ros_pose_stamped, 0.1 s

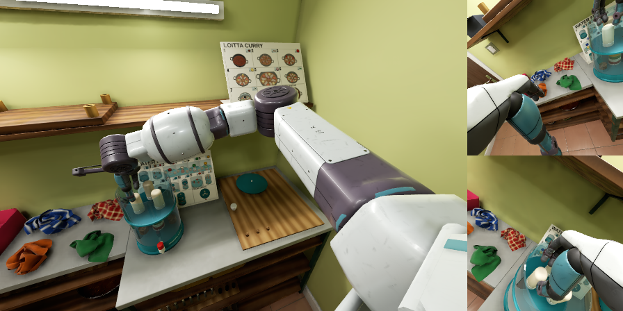R 737 10 309, 1 6 -100, 99 -16 0, 46, tips 21 25 153, 34 91 154, 9 91 154. L 550 371 287, 0 0 -100, -100 0 0, 119, tips 21 13 152, 30 -130 154, 6 -130 154. Base. Head -33 31. Camera 118 -50 761, 72 -47 -52, -55 -84 0
right_pose: {position: {x: 0.7366, y: 0.0097, z: 0.3089}, orientation: {x: -0.760, y: -0.649, z: -0.025, w: 0.021}}
right_gripper: {position: 0.0455}
right_thumb: {thumb_x: 0.0205, thumb_y: 0.0247, thumb_z: 0.1526}
right_index: {index_x: 0.0340, index_y: 0.0908, index_z: 0.1541}
right_middle: {middle_x: 0.0090, middle_y: 0.0906, middle_z: 0.1539}
left_pose: {position: {x: 0.5497, y: 0.3713, z: 0.2873}, orientation: {x: 0.707, y: -0.707, z: 0.000, w: 0.000}}
left_gripper: {position: 0.1190}
left_thumb: {thumb_x: 0.0214, thumb_y: 0.0135, thumb_z: 0.1519}
left_index: {index_x: 0.0299, index_y: -0.1296, index_z: 0.1536}
left_middle: {middle_x: 0.0057, middle_y: -0.1301, middle_z: 0.1545}
base: {forward: 0.0000, left: 0.0000, turn_left: 0.000}
head: {pan: -0.578, tilt: 0.542}

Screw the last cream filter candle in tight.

right_pose: {position: {x: 0.7364, y: 0.0102, z: 0.3102}, orientation: {x: -0.761, y: -0.648, z: -0.002, w: 0.002}}
right_gripper: {position: 0.0439}
right_thumb: {thumb_x: 0.0212, thumb_y: 0.0254, thumb_z: 0.1531}
right_index: {index_x: 0.0340, index_y: 0.0898, index_z: 0.1540}
right_middle: {middle_x: 0.0094, middle_y: 0.0900, middle_z: 0.1539}
left_pose: {position: {x: 0.5501, y: 0.3717, z: 0.2863}, orientation: {x: 0.707, y: -0.707, z: 0.000, w: 0.001}}
base: {forward: 0.0001, left: 0.0001, turn_left: 0.000}
